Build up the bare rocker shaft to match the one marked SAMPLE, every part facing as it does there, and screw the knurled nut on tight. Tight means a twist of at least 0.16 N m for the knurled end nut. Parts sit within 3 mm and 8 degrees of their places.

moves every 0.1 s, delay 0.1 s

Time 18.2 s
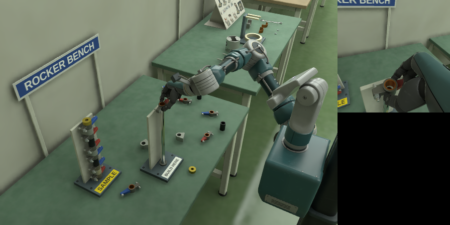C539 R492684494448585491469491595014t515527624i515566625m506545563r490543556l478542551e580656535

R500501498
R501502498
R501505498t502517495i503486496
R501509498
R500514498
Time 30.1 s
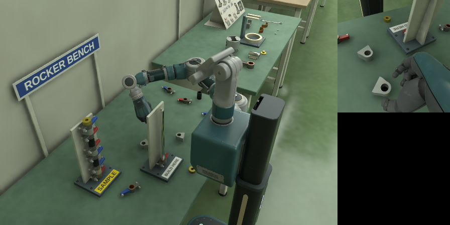C539 R482754554544587520517513402029t515517624i515577625m506544574r490540566l478539559e531699578

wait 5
R501499499
hold
hold
hold
R504506497
R507513496
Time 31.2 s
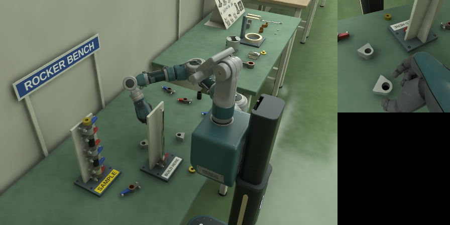C539 R482756554544588520517514402029t515517624i515577625m506544574r490540566l478539559e532700578

R509519496e504506501
R508520497e504505501
R505518498
R503513499501500500500
R501506499
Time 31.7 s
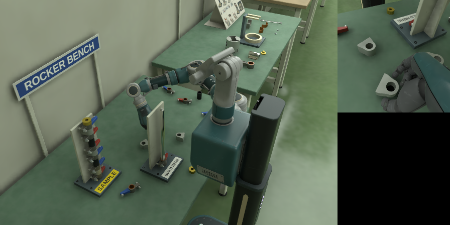C539 R485765553544587520517514403029t515517624i515577626m506544574r490540566l478539559e533703579

hold
hold
Rt500503500i500497500
Rt500508500i500491500
Rt500512500i500487500
Rt500511500i501488500
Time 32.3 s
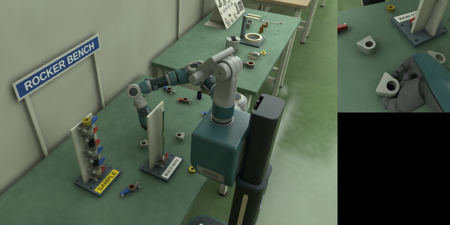C539 R486766553544587521517514403018t515523625i515570626m506544574r490540566l478539559e533703579

Rt500503500i500498500
Rt500505498i501492498m500500499r500500499
Rt501512496i502486495m500500497r500500497l501500498
Rt502517495i503482494
Rm500500497r500500497l501500497
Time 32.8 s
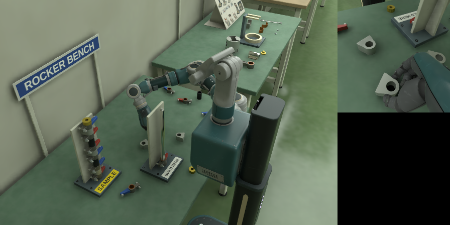C539 R486766553544587521517514403016t515524624i515567625m506544572r490540564l479539558e533703579

Rt502518495m500500497r500500497
Rm500500497l500500498
Ri502483495m500500497r500500497l500500498
hold
R500498498t502517496m500500497r500501497l500501498
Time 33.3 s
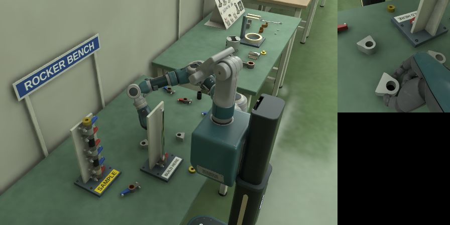C539 R486766553544587521517514403016t515525624i515567625m507544568r490540560l479540554e533703579

R500490498
R499479498m500500497r500501498l500501498
R498467497500501500500
R498459495500504500500m500501498r500501498l500501498
R499456493500513500500e509482504
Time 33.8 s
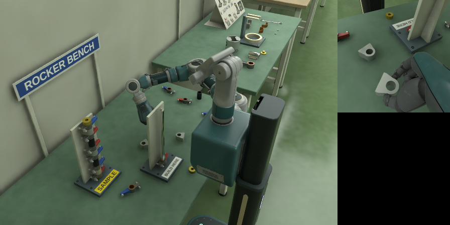C539 R485754552544587520515514402016t515525624i515567625m507544564r490541557l478541552e534698579

R499456493500522500500
R500461495500528499500
R501466495500529499500
R501469495500530500500
R501469494500530500500e528487505
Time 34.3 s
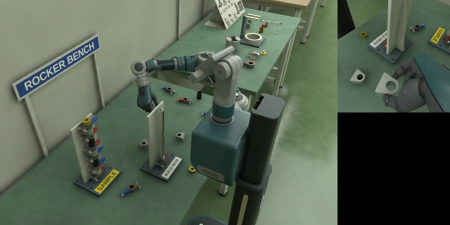C539 R485734549548587497469515406016t515525624i515567625m507545563r490542556l478542551e546691583

R501469494500530500500
R502468494500529500500
R502468494499529500500
R502469494499529499500
R501469495500530499500
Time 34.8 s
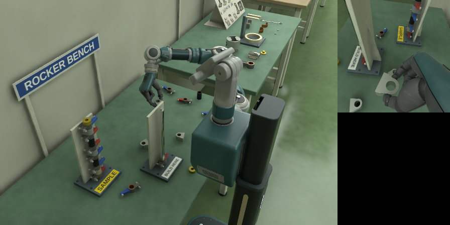C539 R485718545540587473425514435016t515525624i515567625m507545563r490542556l478542551e561686584

R500469496500530500500
R500469496500530500500e528492498
R500468497500529500500e524491497
R500468497500529500500e521490496
R499469498500529500500
